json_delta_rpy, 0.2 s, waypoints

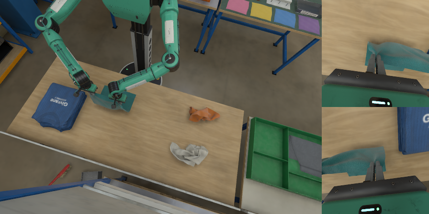R 656 -101 1035, 0 0 -100, 0 -100 0, 4. L 654 104 1016, 1 0 -100, 1 -100 0, 4. Base. Camera 1047 439 2123, -38 -4 -93, -28 96 8

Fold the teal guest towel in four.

{"right": {"position": {"x": -2.2, "y": -0.5, "z": -3.1}, "grip": 0.05}, "left": {"position": {"x": -1.5, "y": 0.1, "z": -2.1}, "rotation": {"roll": 0.0, "pitch": 0.0, "yaw": -0.1}, "grip": 0.00}, "base": {"forward": 0.0, "left": -0.2, "turn_left": 0.0}}
